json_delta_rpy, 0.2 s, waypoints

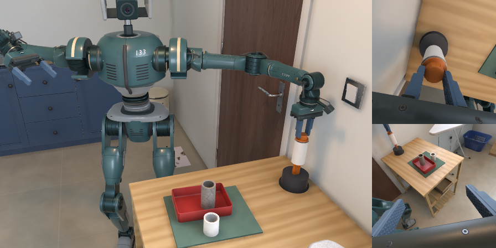R 336 -267 457, 35 75 -56, 93 -36 10, 110. L 335 695 242, 0 0 -100, 39 -92 0, 33. Base. Camera 1453 278 859, -89 -2 -46, -2 100 0

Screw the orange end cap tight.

{"left": {"position": {"x": 0.1, "y": 0.0, "z": -0.2}, "rotation": {"roll": 0.0, "pitch": 0.0, "yaw": -19.5}, "grip": 0.21}, "base": {"forward": 0.1, "left": 0.0, "turn_left": 0.0}}
